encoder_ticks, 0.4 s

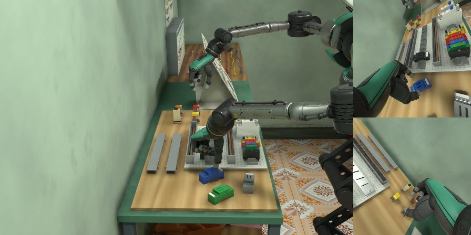R joints 106 68 -100 93 90 -50 5, 588 -322 151, 0 1 -100, 94 35 0, 23, tips 15 20 124, 15 73 125, 6 43 75, -10 40 66, -22 39 60. L joints 101 54 -107 96 105 -41 -25, 542 154 76, 0 0 -100, -52 85 0, 25, tips 15 -19 124, 16 -74 125, 7 -44 74, -10 -40 66, -21 -40 59. Torso joints 233. Base. Camera 529 1253 664, 9 -92 -38, -100 -8 -5
3250,2825,906,3107,3069,1485,2108,23,15,20,124,15,73,125,6,43,75,-10,40,66,-22,39,60,3196,2665,835,3145,3248,1586,1761,25,15,-19,124,16,-74,125,7,-44,74,-10,-40,66,-21,-40,59,233,0,0,2048

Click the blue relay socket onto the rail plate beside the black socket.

3250,2825,906,3106,3070,1485,2108,23,15,20,124,15,73,125,6,43,75,-9,40,66,-21,39,60,3184,2662,840,3134,3259,1585,1734,25,15,-19,124,16,-74,125,7,-44,73,-10,-40,66,-21,-40,59,233,0,0,2048
